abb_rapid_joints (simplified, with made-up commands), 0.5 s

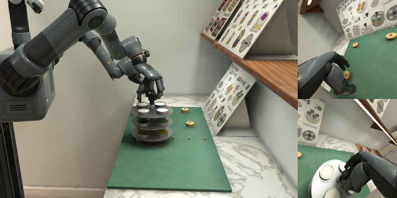R joints 129 39 -112 110 99 -83 137, 542 -29 217, 0 0 -100, 61 -79 0, 36, tips 16 19 124, 26 71 124, 6 72 125, -14 43 56. L joints 100 83 -118 128 49 -64 110, 556 265 101, 0 0 -100, -87 -50 1, 56, tips 17 -10 124, 27 -82 125, 6 -83 124, -13 -41 66. Torso joints 652. Base. Camera 344 -1139 561, 15 94 -31, 99 -16 0
T_ROB_R: MoveAbsJ [129.5,38.9,-111.7,110.3,99.3,-83.2,137.2], v10, fine, tool0;
T_ROB_R: g_MoveTo 35.9;
T_ROB_R: Set_thumb [15.8,19.3,123.5];
T_ROB_R: Set_index [25.8,71.4,124.3];
T_ROB_R: Set_middle [5.6,72.1,124.8];
T_ROB_R: Set_ring [-13.5,42.6,56.4];
T_ROB_L: MoveAbsJ [100.4,82.8,-118.4,128.3,48.9,-63.9,110.1], v10, fine, tool0;
T_ROB_L: g_MoveTo 56.0;
T_ROB_L: Set_thumb [16.6,-10.1,123.5];
T_ROB_L: Set_index [26.8,-82.4,124.5];
T_ROB_L: Set_middle [5.6,-82.9,124.5];
T_ROB_L: Set_ring [-13.1,-40.6,66.3];
Set_torso [652.0];
Set_base [0.0,0.0,0.0];

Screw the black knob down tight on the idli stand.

T_ROB_R: MoveAbsJ [126.3,60.8,-115.5,127.3,72.7,-51.5,92.1], v200, fine, tool0;
T_ROB_R: g_MoveTo 40.2;
T_ROB_R: Set_thumb [16.8,18.3,123.5];
T_ROB_R: Set_index [25.8,74.4,124.3];
T_ROB_R: Set_middle [5.6,75.1,124.8];
T_ROB_R: Set_ring [-13.3,40.4,66.5];
T_ROB_L: MoveAbsJ [100.5,82.8,-118.4,128.3,48.9,-63.9,110.2], v10, fine, tool0;
T_ROB_L: g_MoveTo 56.2;
T_ROB_L: Set_thumb [16.8,-9.6,123.5];
T_ROB_L: Set_index [26.4,-82.3,124.5];
T_ROB_L: Set_middle [5.6,-83.3,124.5];
T_ROB_L: Set_ring [-13.2,-40.6,66.4];
Set_base [0.1,0.0,0.0];
